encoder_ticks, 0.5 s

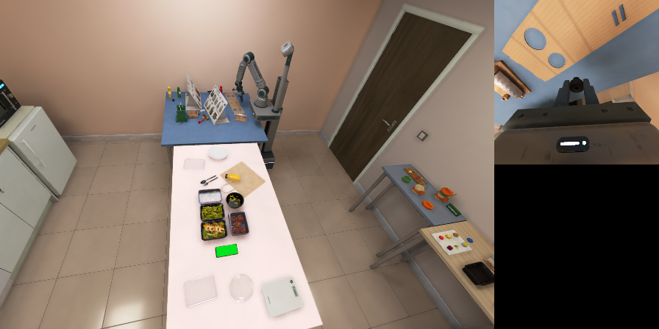R joints 35 31 -13 136 0 29 -21, 235 -222 106, -28 12 -95, -43 -90 1, 25. Torso joints 593. Base. Camera 877 2085 1430, -25 -65 -72, -97 22 13
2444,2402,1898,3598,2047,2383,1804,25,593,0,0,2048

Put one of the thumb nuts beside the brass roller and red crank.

2297,2294,1916,3534,2117,2557,2018,1,593,0,0,2048
